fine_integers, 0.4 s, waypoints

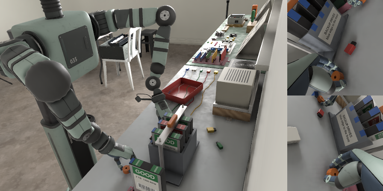R 374 -141 21, 6 -9 -99, 82 57 -1, 19, tips 13 22 105, 17 51 105, 3 56 106, -11 51 102. L 399 131 14, 0 -1 -100, -82 58 0, 21, tips 13 -22 104, 18 -53 105, 3 -56 105, -11 -48 103. Base. Camera 758 -570 650, -46 73 -51, 87 48 -11
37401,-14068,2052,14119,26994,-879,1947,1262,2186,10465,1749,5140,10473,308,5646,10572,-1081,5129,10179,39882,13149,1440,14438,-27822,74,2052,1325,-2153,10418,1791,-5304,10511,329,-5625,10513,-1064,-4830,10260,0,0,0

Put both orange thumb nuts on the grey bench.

37412,-14085,1436,14080,26958,-789,517,1253,2818,10311,1753,5077,10431,372,5207,10398,-1057,5101,10161,39880,13128,1414,14462,-27806,60,510,1425,-3657,10016,1694,-4514,10319,370,-5088,10339,-1063,-4821,10259,-17,4,1
